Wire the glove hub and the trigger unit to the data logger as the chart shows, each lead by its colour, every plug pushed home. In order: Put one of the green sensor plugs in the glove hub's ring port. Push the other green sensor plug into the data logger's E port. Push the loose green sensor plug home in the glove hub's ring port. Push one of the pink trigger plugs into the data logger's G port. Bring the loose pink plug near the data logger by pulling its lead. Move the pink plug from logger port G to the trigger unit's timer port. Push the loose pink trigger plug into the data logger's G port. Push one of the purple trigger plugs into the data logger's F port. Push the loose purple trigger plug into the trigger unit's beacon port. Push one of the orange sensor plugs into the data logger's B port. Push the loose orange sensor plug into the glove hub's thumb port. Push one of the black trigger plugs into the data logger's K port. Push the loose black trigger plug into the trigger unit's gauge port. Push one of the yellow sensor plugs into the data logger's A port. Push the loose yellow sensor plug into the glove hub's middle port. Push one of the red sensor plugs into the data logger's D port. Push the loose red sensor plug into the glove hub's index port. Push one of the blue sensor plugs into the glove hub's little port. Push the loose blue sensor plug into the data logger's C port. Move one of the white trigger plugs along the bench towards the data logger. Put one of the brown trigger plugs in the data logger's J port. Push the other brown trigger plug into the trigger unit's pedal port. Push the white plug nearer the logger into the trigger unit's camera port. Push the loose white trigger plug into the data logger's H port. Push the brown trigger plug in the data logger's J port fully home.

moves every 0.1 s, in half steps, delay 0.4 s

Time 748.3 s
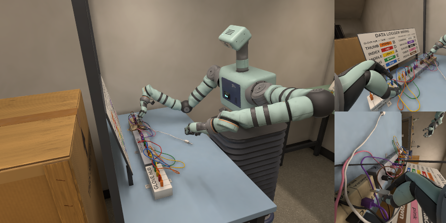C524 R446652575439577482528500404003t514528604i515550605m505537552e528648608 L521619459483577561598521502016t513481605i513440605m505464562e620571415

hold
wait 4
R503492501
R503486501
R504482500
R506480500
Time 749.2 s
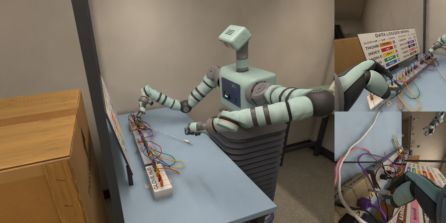C524 R445652574438577482528500404003t514528604i515550605m505537552e528648607 L521619459483577561598521502016t513481605i513440605m505464562e620571415

R512484497
R517490493
R514494492t503521491i503477488e506506489
R510498494
R506498498500500500500
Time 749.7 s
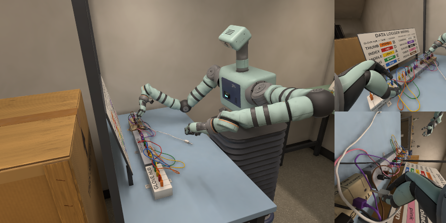C524 R446649573438577482528500404003t514528604i515550605m505537552e528647608 L521619459483577561598521502016t513481605i513440605m505464562e620571415

R503496501
hold
hold
hold
hold
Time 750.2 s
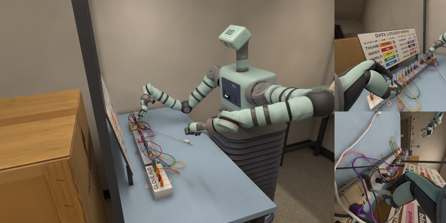C524 R448648572438577482528500404003t515528604i514549605m505537552e529648607 L521619459483577561598521502016t513481605i513440605m505464562e620571415

hold
R501500502
R501504502
R502510504
R500514504
R499512507
R496510512
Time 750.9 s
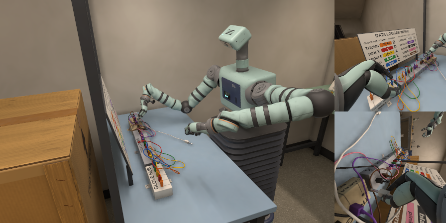C524 R448649572438577482528500404003t515528604i514549605m505537552e529648607 L521619459483577561598521502016t513481605i513440605m505464562e620571415

R497506519t501522491i504478489
R497500523
R497498523
R497496523
R499496524
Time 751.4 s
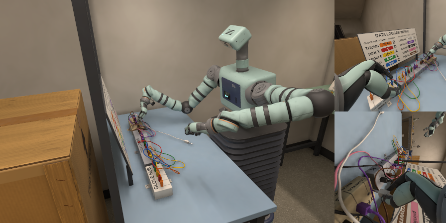C524 R447653574438577482528500404003t515528604i514549605m505537552e530649607 L521619459483577561598521502016t513481605i513440605m505464562e620571415

R500496522
R502498516
R503498512
R503498501
R500496489t500522491
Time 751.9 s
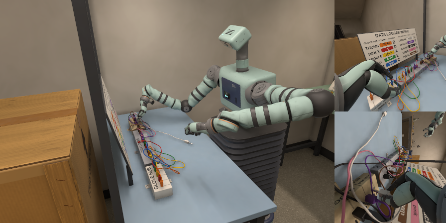C524 R446652580438577482528500404003t515528604i513549605m505537552e529648611 L521619459483577561598521502016t513481605i513440605m505464562e620571415

R499494481e496498480
R499494477
R500494478
R498496484
R497496488
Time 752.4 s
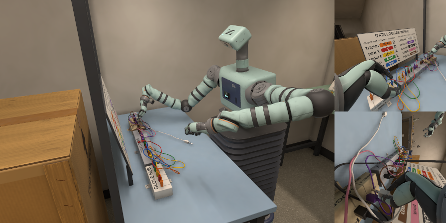C524 R446652579438577482528500404003t514528604i513549605m505537552e529648610 L521619459483577561598521502016t513481605i513440605m505464562e620571415

R498496494
hold
hold
hold
hold
